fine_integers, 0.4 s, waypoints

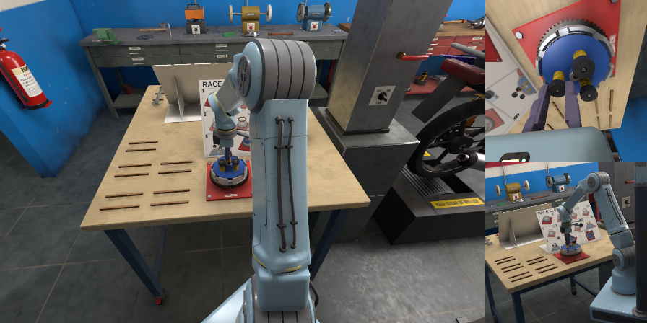R 490 -212 107, 0 0 -100, -78 63 0, 24. Head -40 42. Camera 4 131 611, 57 -48 -67, -64 -76 0
49038,-21210,10665,-13529,28316,-45,2426,-7002,7324

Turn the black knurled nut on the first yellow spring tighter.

48753,-22275,10671,-24256,19864,-175,1528,-6973,7327
